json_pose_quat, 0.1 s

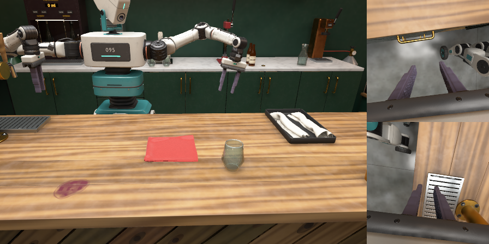R 336 -305 1081, 0 0 -100, 100 7 0, 30. L 114 620 1023, 3 -21 -98, 7 -98 21, 60. Base. Camera 1569 420 1463, -91 -2 -40, -3 100 1
{"right": {"position": [0.336, -0.305, 1.081], "rotation": [0.001, 0.683, 0.731, -0.001], "gripper": 0.030}, "left": {"position": [0.114, 0.620, 1.023], "rotation": [0.105, 0.994, 0.037, 0.011], "gripper": 0.060}, "base": [0.000, 0.000, 0.000]}

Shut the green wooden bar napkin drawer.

{"done": true}
